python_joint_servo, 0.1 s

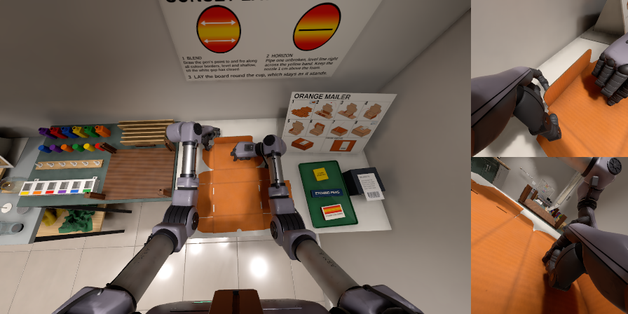R joints 21 -9 74 51 -86 -82, 505 -9 13, 4 39 -92, 8 92 39, 0, tips 21 44 80, 21 50 125, 5 43 74, -11 40 66, -27 37 59. L joints 26 -9 76 20 -78 -13, 581 99 44, -23 -29 -93, -91 40 10, 31, tips 16 -15 108, 24 -79 110, 5 -44 74, -11 -40 66, -27 -38 60. Torso joints 542. Base. Camera 217 -1 779, 36 -1 -93, -2 -100 0
right.servo_j([0.358, -0.161, 1.296, 0.890, -1.501, -1.431])
right.gripper.move(0.000)
right.move_thumb(0.021, 0.044, 0.080)
right.move_index(0.021, 0.050, 0.125)
right.move_middle(0.005, 0.043, 0.074)
right.move_ring(-0.011, 0.040, 0.066)
right.move_little(-0.027, 0.037, 0.059)
left.servo_j([0.462, -0.150, 1.319, 0.347, -1.367, -0.235])
left.gripper.move(0.031)
left.move_thumb(0.016, -0.015, 0.108)
left.move_index(0.024, -0.079, 0.110)
left.move_middle(0.005, -0.044, 0.074)
left.move_ring(-0.011, -0.040, 0.066)
left.move_little(-0.027, -0.038, 0.060)
torso.move(0.542)
base.move(0.000, 0.000, 0.000)

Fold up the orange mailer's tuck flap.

right.servo_j([0.350, -0.168, 1.272, 0.866, -1.478, -1.452])
right.move_index(0.021, 0.052, 0.125)
right.move_little(-0.027, 0.038, 0.060)
left.servo_j([0.456, -0.151, 1.328, 0.344, -1.369, -0.230])
left.gripper.move(0.030)
left.move_index(0.023, -0.078, 0.110)
left.move_ring(-0.011, -0.040, 0.065)
torso.move(0.541)
